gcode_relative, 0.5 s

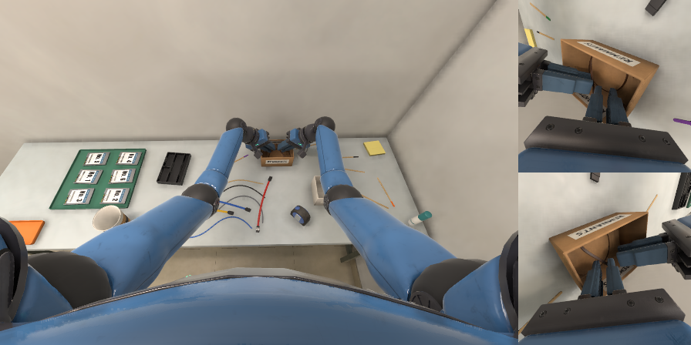R 670 -92 854, 16 61 -77, -2 79 62, 13. L 668 -41 854, 20 -60 -78, -4 79 -62, 13. Base. Camera 98 1 1596, 51 1 -86, 2 -100 0

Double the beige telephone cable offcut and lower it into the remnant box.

T1 G91 G1 X-1.3 Y-10.1 Z49.0 A4.0 B-1.9 C3.3 S35.6
T2 G91 G1 X-1.5 Y10.8 Z49.5 A-4.1 B-2.2 C-3.5 S35.6
